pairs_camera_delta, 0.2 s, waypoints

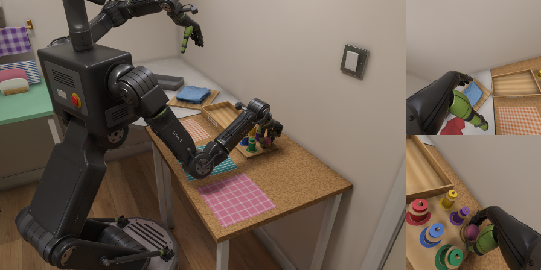R 262 27 1285, 3 85 52, 67 -40 62, 34, tips 16 21 125, 24 70 125, 7 70 125, -10 43 56, -22 41 51. L -44 -368 1303, 1 85 52, -62 42 -67, 96, tips 15 12 123, 21 -106 124, 4 -106 125, -13 -107 122, -28 -104 102. Base. Camera 731, -1 -85 -52

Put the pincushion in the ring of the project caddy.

R: position x=-1 y=+0 z=+1 rotation rx=-0.1 ry=+0.0 rz=+0.0 grip=+4 thumb thumb_x=+0 thumb_y=-3 thumb_z=+0 index index_x=+0 index_y=+4 index_z=+0 middle middle_x=+0 middle_y=+4 middle_z=+0 ring ring_x=+0 ring_y=+0 ring_z=+0 little little_x=+0 little_y=+0 little_z=+0 | L: position x=+0 y=+0 z=+0 rotation rx=+0.0 ry=+0.0 rz=-0.1 | base forward=+0 left=+0 turn_left=+0.0
